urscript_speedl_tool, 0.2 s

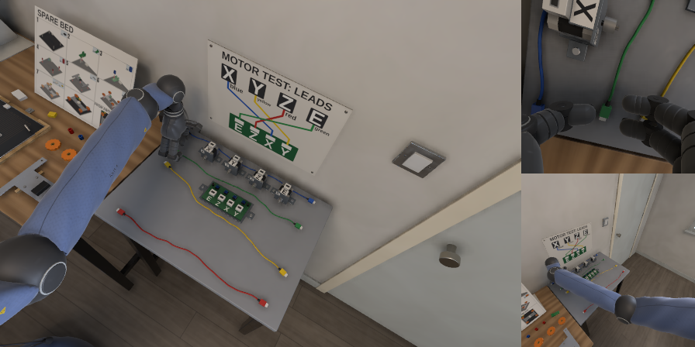R -168 809 598, -1 100 -1, -29 -1 -96, 28, tips 0 -26 158, 15 25 160, -15 25 160. Base. Camera 838, 12 83 54, 99 -15 0

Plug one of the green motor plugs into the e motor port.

speedl(in_tool([0.018, -0.015, 0.049, -0.01, 0.05, 0.11]), a=5)
rq_move(221)
set_thumb([0.000, 0.008, -0.002])
set_index([0.000, -0.010, -0.001])
set_middle([0.000, -0.010, -0.001])
set_base([0.000, 0.000, 0.00])
